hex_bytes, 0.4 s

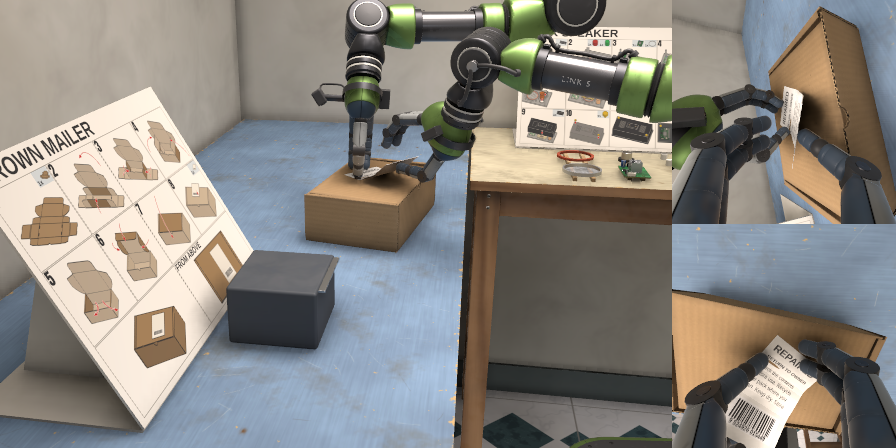R 37 356 1232, -4 100 3, 6 -3 100, 32, tips 0 -25 146, 12 24 147, -12 24 147. L 101 323 1181, -57 50 65, 33 87 -38, 28, tips 0 23 145, 12 -22 147, -12 -22 147. Base. Camera 1252, 0 35 94, 100 1 0

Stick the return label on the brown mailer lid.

8037FC802800800800C578008008008008008008007FE80E7FD8357FE800800800DFF8007CB801800844801800844801800800800
